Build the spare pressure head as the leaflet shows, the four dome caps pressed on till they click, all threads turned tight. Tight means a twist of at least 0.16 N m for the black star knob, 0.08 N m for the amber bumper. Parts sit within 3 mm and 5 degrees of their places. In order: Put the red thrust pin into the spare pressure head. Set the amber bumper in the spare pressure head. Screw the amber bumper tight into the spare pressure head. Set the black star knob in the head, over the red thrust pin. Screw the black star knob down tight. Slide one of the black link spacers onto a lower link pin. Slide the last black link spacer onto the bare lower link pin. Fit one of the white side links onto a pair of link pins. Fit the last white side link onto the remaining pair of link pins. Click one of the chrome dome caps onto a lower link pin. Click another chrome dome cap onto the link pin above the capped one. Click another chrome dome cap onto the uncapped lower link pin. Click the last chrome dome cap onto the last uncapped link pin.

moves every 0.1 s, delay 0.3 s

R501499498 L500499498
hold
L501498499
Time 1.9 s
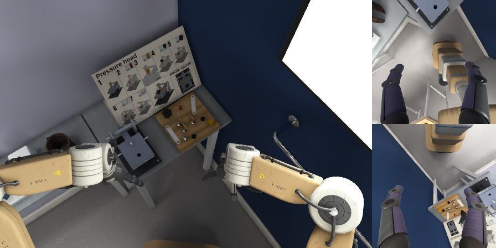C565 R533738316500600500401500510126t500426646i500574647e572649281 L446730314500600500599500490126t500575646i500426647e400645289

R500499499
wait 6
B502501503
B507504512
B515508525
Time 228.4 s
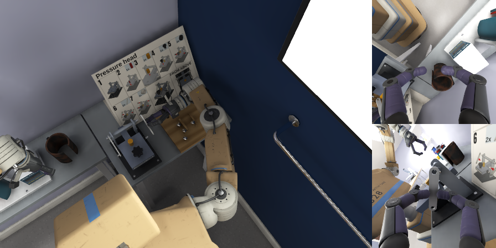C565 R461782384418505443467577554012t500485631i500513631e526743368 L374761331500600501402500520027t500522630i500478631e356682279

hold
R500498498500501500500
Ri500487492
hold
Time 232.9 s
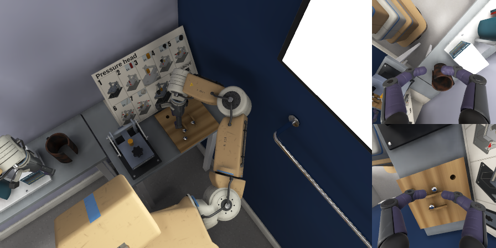C565 R489791395491599494475503597028t500478630i500522630e537704366 L374761331500600501402500520027t500522630i500478631e356682279

R500499498
hold
R501498498501499500500
R502499496500491500500
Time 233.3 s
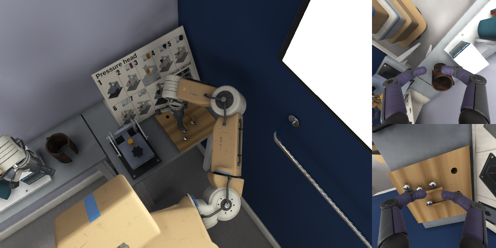C565 R492795396500600500474500597028t500478630i500522630e533704366 L374761331500600501402500520027t500522630i500478631e356682279

R504499494500482500500
R506499492500472500500
R507498491500466501500
R508498490500464500500
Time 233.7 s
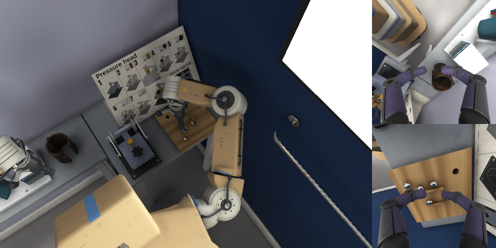C565 R492795395500600500466500594028t500478630i500522630e534704366 L374761331500600501402500520027t500522630i500478631e356682279

R508499490500464500500
R507499490500464500500
R506499491500467500500
R505498493500475500500
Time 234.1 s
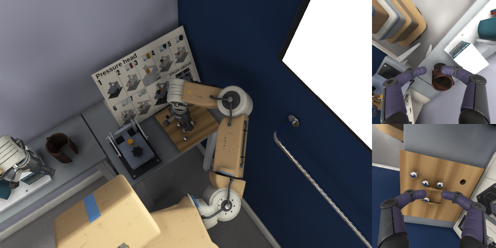C565 R495795391500600501426499567028t500478630i500522630e537703365 L374761331500600501402500520027t500522630i500478631e356682279

R504498494500483500500
R502499496500492500500
hold
hold
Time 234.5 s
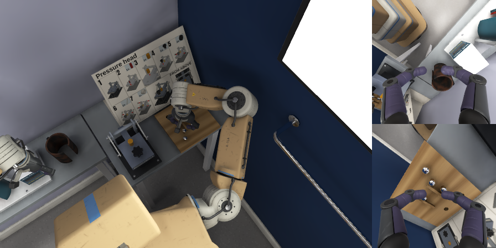C565 R497795388499600501405499531028t500478630i500522630e541701364 L374761331500600501402500520027t500522630i500478631e356682279

R500498499
hold
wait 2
R500498500
hold
